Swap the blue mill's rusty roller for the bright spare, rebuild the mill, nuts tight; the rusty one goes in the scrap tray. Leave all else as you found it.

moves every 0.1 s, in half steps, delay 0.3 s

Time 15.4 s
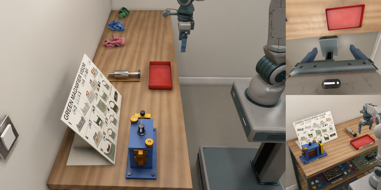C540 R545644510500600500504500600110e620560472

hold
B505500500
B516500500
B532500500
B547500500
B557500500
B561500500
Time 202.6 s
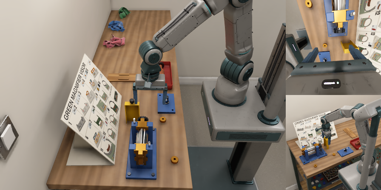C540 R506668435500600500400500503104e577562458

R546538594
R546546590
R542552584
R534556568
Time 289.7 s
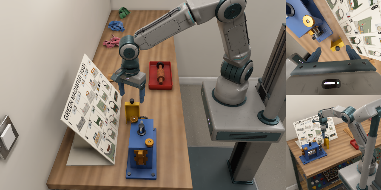C540 R486665437500600500409500542084e566569446

R499504510
hold
R500500500
hold
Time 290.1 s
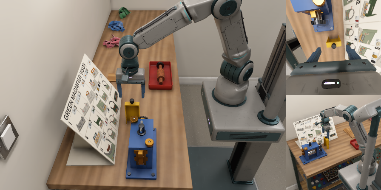C540 R485667443501600500400501505084e564569450

hold
hold
R501518502
R498538501
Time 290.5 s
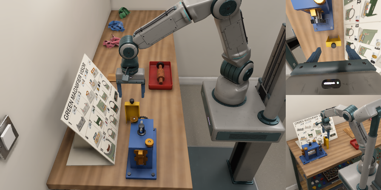C540 R485667443500600500400500504084e564569450

R498566501
R498582501
R500578500e470522479
R501560502
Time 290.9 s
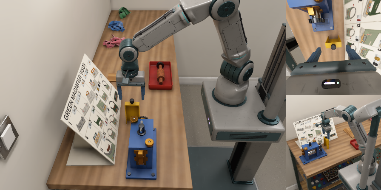C540 R485672443500600500400500504084e562570449

R500542500
R500534500
R500522500
hold
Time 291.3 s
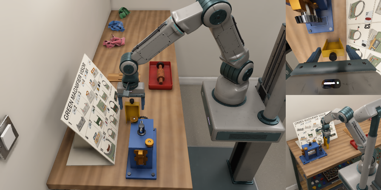C540 R485686443501600500400501504084e556574445

hold
R498498501501498502460
R498500501501498502460
R500500500500500500460
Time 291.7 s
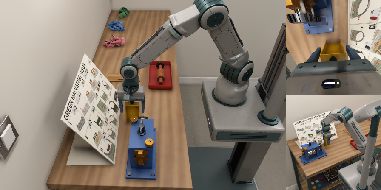C540 R485690443501600500400501505084e554576445

R500500500500500500490
R500498500500500500490
R500498500500500500490
hold
R500500500
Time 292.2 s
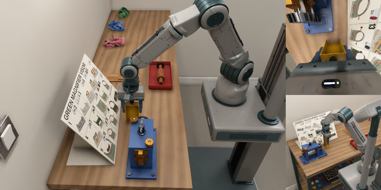C540 R485690443500600500400500504064e554576445

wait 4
R500482500
R503468498
R515462486
R527468471
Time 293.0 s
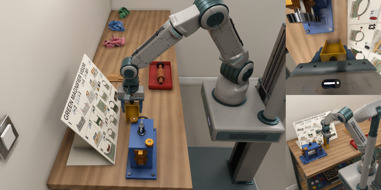C540 R485690443500600500400500504064e554576445

R544480453
R553492442
R549500447
R535500461499498498500
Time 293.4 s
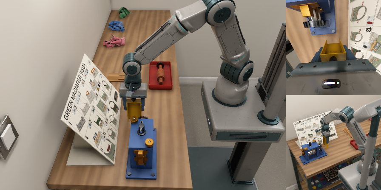C540 R488683440500600500400500504064e558573446

R519498481
hold
hold
hold
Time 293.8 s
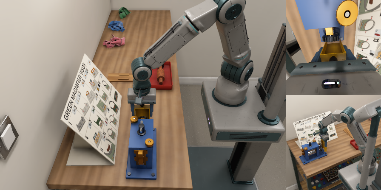C540 R496683431500600500400500504064e565570444

R499500491494500499500
R497500481489500498500
R497500476483500496500
R498500475480500494500e487504506
R499502479482500495500e489504505
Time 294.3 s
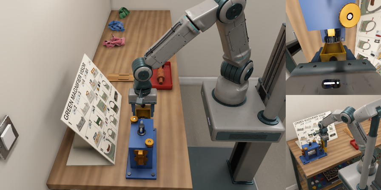C540 R497683429501600499400501503064e565570444

R498504482488500496500
R498506489
R498504497
R494504506498500501500
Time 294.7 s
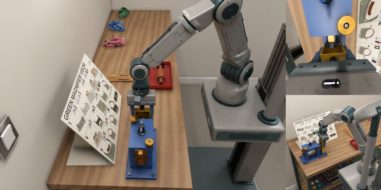C540 R497683424504599487400505503064e563571445

R490502511
R492502510501500502500
R495502503506500501500
R498504497512500504500
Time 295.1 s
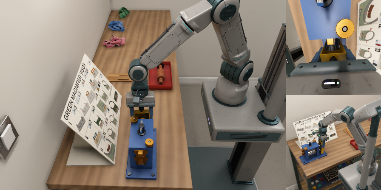C540 R496684423505599484400505503064e561571446

R500506493516500506500
R502506489518500510500
R504506488520500509500
R503506491515500505500
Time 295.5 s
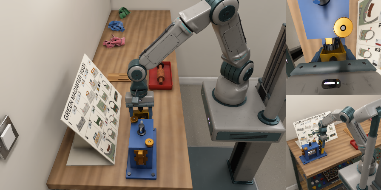C540 R496685424506599485400506503064e561572445

R503504493509500503500
hold
hold
hold
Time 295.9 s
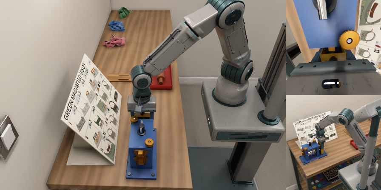C540 R497686421501600499400501503064e563573439

R500502500500500500520
hold
hold
hold
